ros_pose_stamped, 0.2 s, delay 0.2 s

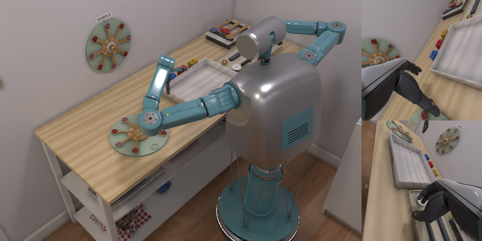R 448 -267 903, 0 0 -100, 56 83 0, 31, tips 15 24 124, 24 70 125, 6 70 125. L 457 304 972, -1 0 -100, -97 26 1, 96, tips 15 12 123, 21 -106 124, 4 -106 125. Base. Camera -832 1028 2120, 62 -39 -68, -55 -84 -2
right_pose: {position: {x: 0.4480, y: -0.2672, z: 0.9028}, orientation: {x: -0.292, y: -0.957, z: -0.001, w: 0.001}}
right_gripper: {position: 0.0311}
right_thumb: {thumb_x: 0.0148, thumb_y: 0.0237, thumb_z: 0.1244}
right_index: {index_x: 0.0236, index_y: 0.0699, index_z: 0.1250}
right_middle: {middle_x: 0.0063, middle_y: 0.0697, middle_z: 0.1254}
left_pose: {position: {x: 0.4569, y: 0.3036, z: 0.9718}, orientation: {x: 0.610, y: -0.793, z: -0.002, w: 0.002}}
left_gripper: {position: 0.0960}
left_thumb: {thumb_x: 0.0152, thumb_y: 0.0120, thumb_z: 0.1231}
left_index: {index_x: 0.0212, index_y: -0.1057, index_z: 0.1242}
left_middle: {middle_x: 0.0041, middle_y: -0.1062, middle_z: 0.1253}
base: {forward: 0.0000, left: 0.0000, turn_left: 0.000}

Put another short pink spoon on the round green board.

right_pose: {position: {x: 0.4477, y: -0.2663, z: 0.9032}, orientation: {x: -0.291, y: -0.957, z: 0.000, w: 0.001}}
right_gripper: {position: 0.0316}
right_thumb: {thumb_x: 0.0150, thumb_y: 0.0235, thumb_z: 0.1244}
right_index: {index_x: 0.0236, index_y: 0.0700, index_z: 0.1250}
right_middle: {middle_x: 0.0063, middle_y: 0.0706, middle_z: 0.1254}
left_pose: {position: {x: 0.4566, y: 0.3046, z: 0.9717}, orientation: {x: 0.610, y: -0.793, z: 0.000, w: 0.002}}
base: {forward: 0.0025, left: -0.0471, turn_left: -0.086}
